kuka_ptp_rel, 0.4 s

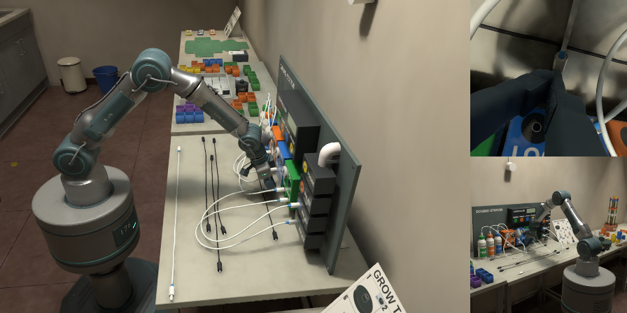R joints -19 39 95 14 24 -15, 661 244 35, 31 21 -93, -40 91 8, 0. Torso joints 85. Base. Camera 821 -759 849, -24 79 -56, 96 30 1

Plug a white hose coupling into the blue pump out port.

PTP_REL {A1 -1.64, A2 -0.57, A3 4.32, A4 0.83, A5 -3.86, A6 0.39}
